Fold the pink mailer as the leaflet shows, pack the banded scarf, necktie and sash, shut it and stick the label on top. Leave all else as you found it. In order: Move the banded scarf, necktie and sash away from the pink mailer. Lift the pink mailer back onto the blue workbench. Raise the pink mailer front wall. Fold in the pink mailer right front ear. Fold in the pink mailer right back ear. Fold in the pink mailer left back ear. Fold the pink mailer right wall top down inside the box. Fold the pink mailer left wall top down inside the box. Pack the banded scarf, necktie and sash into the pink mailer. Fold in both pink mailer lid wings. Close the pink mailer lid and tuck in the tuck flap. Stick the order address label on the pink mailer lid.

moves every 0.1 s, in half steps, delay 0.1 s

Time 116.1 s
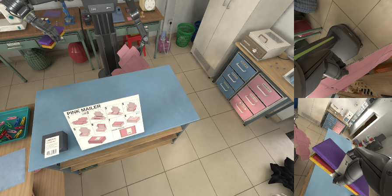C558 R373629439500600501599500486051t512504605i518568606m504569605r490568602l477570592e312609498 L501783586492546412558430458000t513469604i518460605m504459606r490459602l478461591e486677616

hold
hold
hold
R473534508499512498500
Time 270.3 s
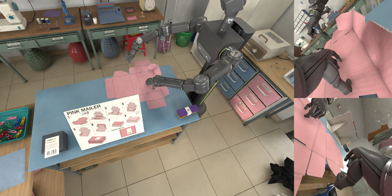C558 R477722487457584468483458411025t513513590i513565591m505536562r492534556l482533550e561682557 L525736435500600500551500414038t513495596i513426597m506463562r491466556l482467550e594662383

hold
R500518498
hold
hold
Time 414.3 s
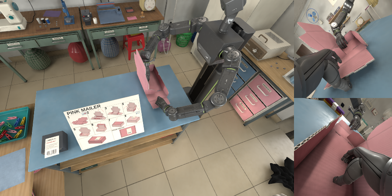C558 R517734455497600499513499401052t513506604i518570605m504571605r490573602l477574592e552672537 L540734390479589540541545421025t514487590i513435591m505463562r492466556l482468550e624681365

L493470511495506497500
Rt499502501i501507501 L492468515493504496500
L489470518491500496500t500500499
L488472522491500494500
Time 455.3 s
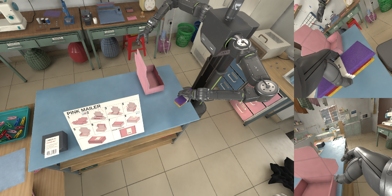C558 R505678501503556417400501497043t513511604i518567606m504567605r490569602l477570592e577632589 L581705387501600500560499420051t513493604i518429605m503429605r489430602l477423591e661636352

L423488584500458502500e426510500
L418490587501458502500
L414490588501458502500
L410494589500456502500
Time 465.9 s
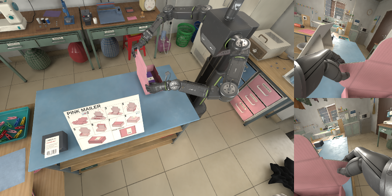C558 R492692477499558418400500501001t513530605i518543606m504545606r489550602l476546592e563649569 L515692403452557567581500558012t513476605i517447606m503455606r489451602l477451592e625653362

Rt503524490i499491495m500495497r500497499 Lt500494499i500507499m500501499r500506500l500504500
Rl502498499 Lt500494499i500507499
Rt502521491 Li500503499m500503499r501502499l500505500
Ri499490495l503498499 Lt501487495i500506497m500505498r501504498
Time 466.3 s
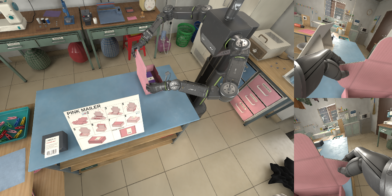C558 R492692477499558419400500501000t513533604i518543605m503545605r489548602l475544592e563649569 L515692403452557567581500558003t513471605i517456605m503456605r489455603l476456592e625653362

Lt502479491i500508496m501507497r501505498
Lt502478490i499508496r501504498
Lt502480491i499507497m501508496r501505498
hold
R508500500500504498500 L506498501500496498500
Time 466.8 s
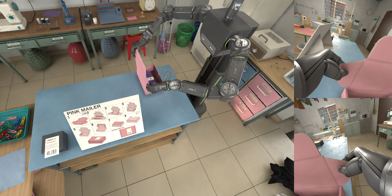C558 R492692477499558418400500501000t513534604i517544605m503545605r489548602l475544592e563649569 L515692404452557567581500558000t513469604i517458604m504457605r490455603l476460592e625653362

R516500502500518498500 L513500507500482498500
R526500504500534498500 L519500513500468498500
R530500503500544500500t501519492m500494497r501498499l504499499 L524500518500458500500
R531498501498548501500 L524498520500454500500
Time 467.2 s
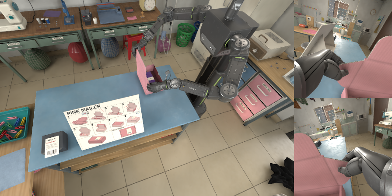C558 R495692478491559420401501512000t513534604i517544605m503546605r489548602l476544592e567657570 L517692404446558561574499567000t513469604i517458604m504457605r489455603l476460592e627659363

R530498497498548501500e516552484 L521498522500452500500
R531498493498548501500 L520498526502452500500
R530498489498548501500 L518498527501452502500e475540535
R531498485498548501500i499490496m501494497r500499500l503499499 L517498531501454502500
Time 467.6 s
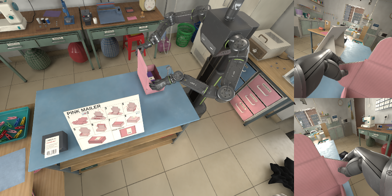C558 R498692478471559425407500536000t512534604i517544604m503546605r490548601l476545592e569663569 L520692406433559546556500583000t512469604i517458604m504457606r489455603l476460592e627665366

R530498481498546500500 L515500533500454500500t504481493
R528498478498544500500 L503490554501462502500e457562574
R524498477498534500500t501517492i500487494m501493496r500498499l503501500 L490474574502478509500e483632642
R525494465497520503500e502538441 L499492539501478502500i500509496m500509496r500502499e530678703
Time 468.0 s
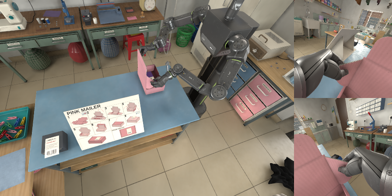C558 R502692476451559435420500560000t512535604i516545605m503546605r490548602l476545591e569671561 L522692411423558527533500595000t513468604i517457604m504457605r490457602l476460592e622672374

R528476437494506507500e553604402 L513512505501476496500e545650691
R522488462497512503500t500516492i502487495m500496498l499502500e626662360 L521524491500472494500t500483492i499512494r500501500e531586640
R518508486500524498500e638650351 L509514515500474498500i499511495m503507496e500540605
R513524497503532495500e613596363 L496504534500476502500e483526615
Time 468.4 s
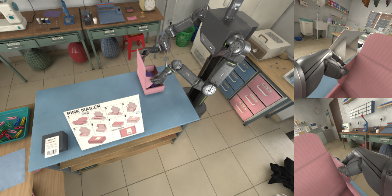C558 R505689469444556439426499567000t513535604i515547606m503546604r490546601l479546591e576685546 L522691414420558516520500598000t515467604i517454605m501458606r490460601l476460592e626696402

R511518490503524497500e561542404 L492502533500482502500t499484493i501514494m502508495e484518597
R507506487 L494500525
R506500491500504502500t499515493 Lt497484493i498511495
L499498512502502500500
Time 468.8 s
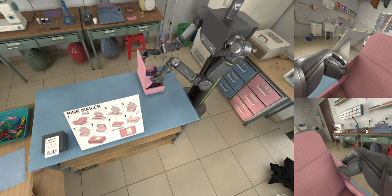C558 R506692470437559449437500578000t514536603i516549606m503546605r490546601l477547591e590698529 L522692417419558506507500600000t518467604i522454605m502459605r490461601l476460592e625699417

Rt498514494i501484494m501493497
Lt495485494i497513495
L500498508
Rt495515493m501495497 Li499514494m503510495
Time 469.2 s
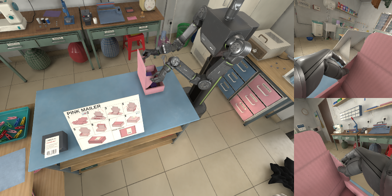C558 R506692470436558450438499578000t515535603i519548606m503545604r490546601l477547591e591698528 L522692418419559505507500600000t516467603i518453605m501457605r490461601l476460592e624699418

Rt496512495i497488496m500496499 Lt497488495i500512495m503509495
Rt498505498i499496498m500499499 Lt499496498i500505498m501503498
Rt500499500i501500500m499500500 Lt500501500i499500500m500499500
R504498493i501501500m500501500r500502500l500502500 Lt500501500i499498500m499499500r500498500l500498500
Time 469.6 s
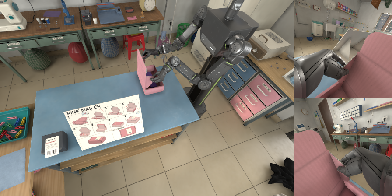C558 R506692469436558450438499578000t515535604i519550606m503546605r490546601l477547591e591698528 L522692418419558505507500600000t515467604i518453605m501457605r490461601l476460592e624699418

Rt500498500i501500500m500501500r500503500l500503500 Lt500502500i499499500m499498500r500497500l500497500
Rt500497500i500500499m500502499r500503500l500503500 Lt500502500i499499500m500498500r500497500l500497500
Rt500494500i500503499m500505499r500505500l500505500 Lt500505500i500496499m500495499r500493501l500494500
Rt499488501i500508498m501512500r500510501l499510501 Lt499511500i500490499m500489499r499483502l500484500
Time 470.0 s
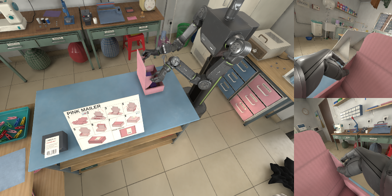C558 R506692469437558449437500578005t515533604i520553607m503548605r490549601l477550591e591698528 L522692419419558506508500600005t515469604i517449606m500454606r490459601l477458592e624699418

Rt498484501i498514498m500514500r500512501l499514501 Lt498516501i501484499m500483500r499481502l500479500
Rt498481501i498518497m501519500r500515502l499515501 Lt498519500i501479498m502480499r499481500l499481501
Rt499480500i496521497m501522499r500517501l500515500 Lt499519500i501476497m502478498r500482500l500482500
Rt499483500i498514500m501524498r500514501l501513498 Lt499516500i500486500m504480499r500484500l500486498
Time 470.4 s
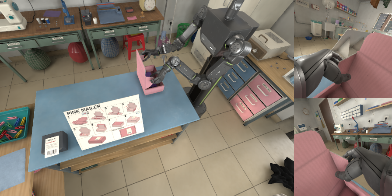C558 R506692469437558449437500578043t513514605i519571604m503568605r490565603l476567593e591698528 L522692419419558507508500600044t513488604i518429604m501433605r489436603l476434593e624699418

Ri499505501m500510500r500513499 Lt500509500i500496501m502491500r501486499l502491498
Ri501499502m500500501r500514498l501505498 Lt500504500i500503502m501499501r501488498l501494498
Ri501497501m499495501r500509498l500503499
R506496508r499500500l500505498 L508496492500504500500r501500500
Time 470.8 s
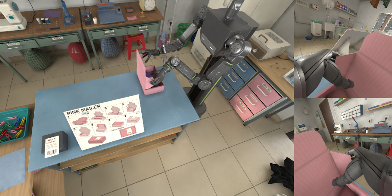C558 R506692469437558449437500578068t512500605i517580605m504582604r490581602l477576591e591698528 L522692419419558507508500600067t513499604i518420605m504420605r490419602l477423591e624699418

R511494515r500494501 L515496483500506500500r500504501
R515494522l500502499e516508508 L518494476500510500500
R518494525e520510509 L521492472500510502500
R521494538e526512521 L533494465500508502500
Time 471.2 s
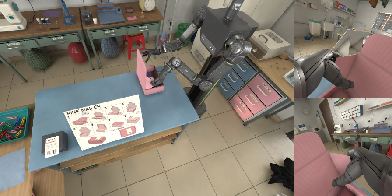C558 R507691471437558449437500578067t512500605i518579605m503579605r490580602l477578590e592699529 L523692417419558510511499599066t513500604i518421605m504421605r490420602l477420590e626700416

R523496557e530512538 L548496456r500501500
R516498570500500500500e536514536 L550498447
R502500575e535512533 L542498438e544508482
R482500572e520506526 L523498432e528504486
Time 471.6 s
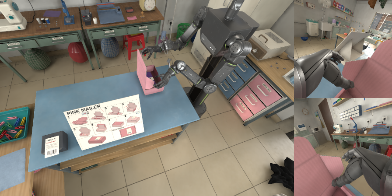C558 R511691479437558448437500577066t512500605i518578605m503579605r490579602l478577591e597701534 L530691410419558512515500599066t513500604i518421605m504421605r490421602l477420590e634701409

R465500567e511502513 L506500425
R450500560e494496507 L488500423
R440500549 L475500426
R433498531500500500500 L460498436500500500500
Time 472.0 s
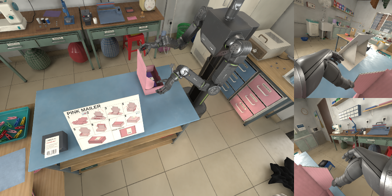C558 R505691492437558448436500577066t512500605i518578605m503579605r490579602l478577591e599701538 L531691395419558513515500599066t513500604i518421605m504421605r490421602l477420590e637700404

R431498512500498500500 L448498452500502500500
R436498484500494500500 L437498480500506500500
R448498462500490500500 L435498506500510500500
R468498461 L452498517
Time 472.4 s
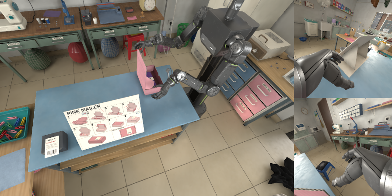C558 R494691494438558447435500576066t512500605i518578605m503579605r490579602l478577591e593699537 L523691388420558514516499599066t513500604i518421605m504421605r490421602l477420590e631698401

R485498476 L476498513500506500500
hold
R502496499
hold
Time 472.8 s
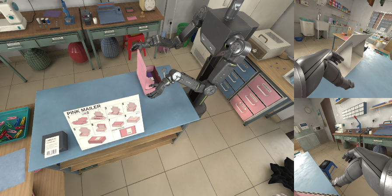C558 R489691489440558445433500574066t512500605i518578605m503579605r490579602l478577591e590697534 L516691390420558517520499598066t513500604i518421605m504421605r490421602l477420590e626696402

hold
hold
hold
hold
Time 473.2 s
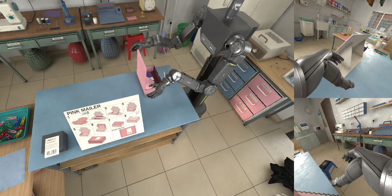C558 R489691489440558445433500574066t512500605i518578605m503579605r490579602l478577591e589697534 L516691390420558517521499598066t513500604i518421605m504421605r490421602l477420590e626696402

hold
R502500500
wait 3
R511498490500496502500 L511498513498498500500
R521498483500490502500 L518498525
R526498478500486502500e507502514 L522498534500500502500
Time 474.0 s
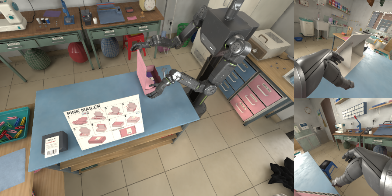C558 R490691488440558445433500574066t512500605i518578605m503579605r490579602l478577591e590697534 L517691391420558517520499598066t513500604i518421605m504421605r490421602l477420590e626696402

R528496480500482500500 L520498536500506502500
R521498481498472500500 L511500532500520500500e516500484
R516498479498464500500 L503500530500534500500e516492463
R510500476500458500500l499503499 L498500524500542500500e515486448
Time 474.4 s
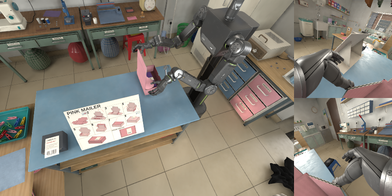C558 R494691484448558437423500564066t512500605i518578605m503579605r490579602l478577591e591697539 L520691397421558521526500597066t513500604i518421605m504421605r490421602l477420590e630697402

R509498473500456500500 L494498525500546500500
R509498473500456500500t501499499 L491498527500546500500
R507498471500454500500 L489498528502546500500t500501500
R507498471500454500500t501497499 L488498530502546500500t500502500
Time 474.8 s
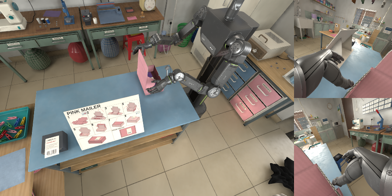C558 R496691479463558427411500546064t512502605i518578605m503579605r490579602l477580590e588695544 L519691402428558538547500588065t513499605i518421605m504421605r490421602l477420590e631695395

R506498468498456500500t501496499 L486496530502546500500
R504498466498456500500t501495499 L484498531500546500500t501503500
R502498466498456500500t502495500 L484496529500546500500t501504500
R502498466500456500500t503494500 L483498529500546500500t502504500
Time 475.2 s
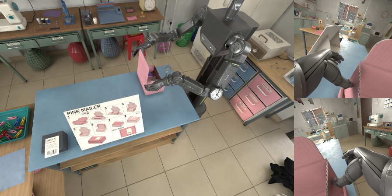C558 R497691473486558419401500517064t511502604i518578605m503579605r490579602l477580590e581688551 L516691408443558559572500570064t511498605i518421605m504421605r490421602l477420590e629688386

R502498468500456500500 L482498531502546500500
R500498465500456500500 L480498530502546500500t503503499
R500498467498460500500t503499500 L481496528502542500500t504502499e458456479
R500496475498472500500 L485496519502530500500
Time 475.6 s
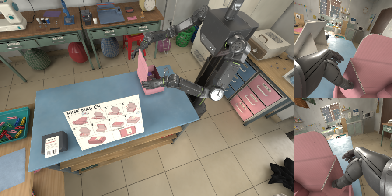C558 R497691467505558419400500494069t512497604i518578605m503579605r490579602l477580590e575683552 L514691413459558571587499550067t511501604i518421605m504421605r490421602l477420590e625683381

Rt503501501
R503496497500496500500t503501501 Lt504500501
Lt504499501
Rt503502500
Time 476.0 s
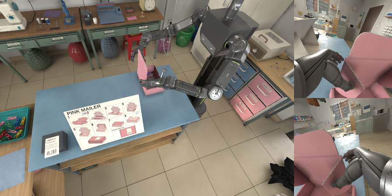C558 R497691464515557419402500481068t512498604i518578605m503579605r490579602l477580590e572680550 L512691415469557576592499538068t512502604i518421605m504421605r490421602l477420590e621679380

Rt503502500 Lt503498500
hold
hold
R505498497500498500500t501504500i500496500m500497500r500498500l500498501 L502498507t501496500i500503500m500503500r500503500l500503501
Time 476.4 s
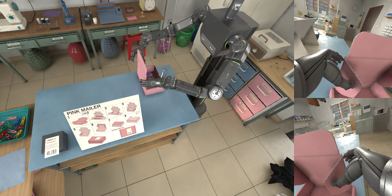C558 R497691464515557420402500481067t513499604i518578605m503579605r490579602l477580590e572680550 L512691415469557576592499538067t513501604i518421605m504421605r490421602l477420590e621679380

R508498494500496500500t500506500i500494500m500494500r500496500l500496502 L503498511500502500500t500493500i500505500m500505500r500505500l500504502
R511498490500494500500t499506500i500494500r500495500l500496502 L503498513500504500500t499493500i500505500m500505500r500505500l500505501
R511498490500494500500t500506500i500494500m500495500r500495500l500496501 L501498513500506502500t500493500i500505500m500505500r500505500l500505500
R509498490t500502500i500494500m500495500r500495500l500495501 L501498513500506500500t500494500i500505500m500505500r500505500l500505500
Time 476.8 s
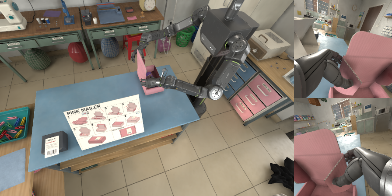C558 R498691464517557420402500479057t512504604i518573605m503574605r490576602l477577591e572680550 L512691417470557576593499537057t512495604i518426605m504425605r490425602l477425592e621679380

R509498490500496500500t501500500i500495500m500495500r500495500l500496500 L501498513498506500500t501499500i500505500m500505500r500505500l500505500
R509498490500494500500i500495500m500495500r500495500l500499499 L503498513500506500500i500505500m500505500r500505500l500506500
R509498490500494500500i500495500m500495500r500495500l500501499 L502496515500506500500i500505500m500505500r500505500l500505500
R509496490500494500500i500495500m500496500r500495500l499502498 L500496515500506500500t501501501i500505500m500505500r500505500l500505500
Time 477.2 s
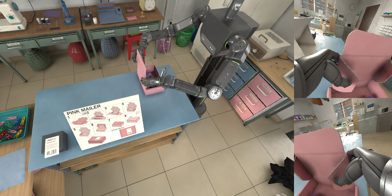C558 R500691462520557421403501476049t511505604i518566605m503568605r490569602l478568593e571680549 L512691419473557578594499533048t511493604i518433605m504432605r490432602l477433592e620679380

R508496492500494500500i500495500m500496500r500495500 L500496515i500505500m500505500r500505500l500505500
R508496492500494500500i500495500m500496500r500495500 L501498513500504500500i500505500m500505500r500505500l500505500
R508498492i500495500m500496500r500495500l500498499 L503498513500506502500i500505500m500505500r500505500l500505500
R506498491500498500500i500501500m500496500r500495500l500495500 L500498508i500505500m499505500r500505500l500505500
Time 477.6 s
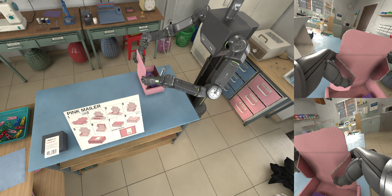C558 R501690460523557421404501472044t511505604i518560605m503563605r490564602l477570592e571680548 L512690421475557578595499531044t511494605i518438605m504438605r490437602l477439592e619678381

R502498492500498500500i500501500m500496500r500495500l500494500 L497498505500502500500t502500500i500505500m499505500r500505500l500505500
R497498495m500496501r500495500l500494500 L495498503i500505500m500505500r500505500l500505500
R495498497m500496500r500495500l500494500 L496498501i500500499m500505500r500505500l500505500
R495498497m500495500r500494500l500495500 L494498500i500499500m500505500r500505500l500505500
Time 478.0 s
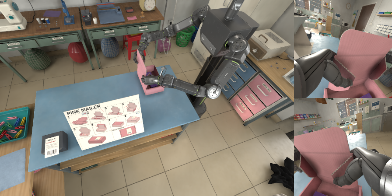C558 R501690459524557422404501471042t511505604i518560605m503558605r490557602l477563592e570679547 L512690422477557579596499528039t511495604i518444606m503444605r490444602l477445592e618678382

R497498497m500495500r500497500l500495500 L494498500t502494500i500503500m500501500r500505500l500502500
R497498497m500495500r500500499l500495500 L494498500t502484499i500508499m500501499
R497498497t501507501i500498500m500499500r500498499l500495500 L496498501t502477498i500512497m500503498r500503499l501501500
Rt502517500i500494499m500498499 Lt502477497i500510497m500504498r500504499
